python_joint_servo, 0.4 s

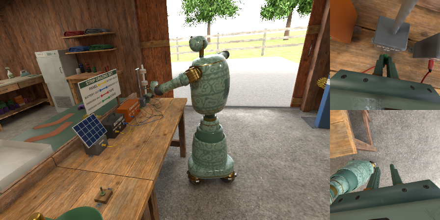R joints 73 112 -74 131 112 -76 24, 313 -458 167, 22 7 -97, 30 -95 0, 28. L joints 73 11 -76 67 63 -93 99, 650 86 54, 48 12 -87, 25 -97 0, 11. Torso joints 306. Base. Camera -397 1435 669, 48 -78 -40, -87 -49 -9
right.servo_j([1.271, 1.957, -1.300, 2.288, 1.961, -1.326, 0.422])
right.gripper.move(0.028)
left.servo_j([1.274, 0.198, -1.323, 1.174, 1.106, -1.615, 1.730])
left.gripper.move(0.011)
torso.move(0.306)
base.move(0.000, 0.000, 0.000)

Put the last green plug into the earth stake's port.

left.servo_j([1.279, 0.193, -1.322, 1.155, 1.095, -1.601, 1.716])
left.gripper.move(0.000)
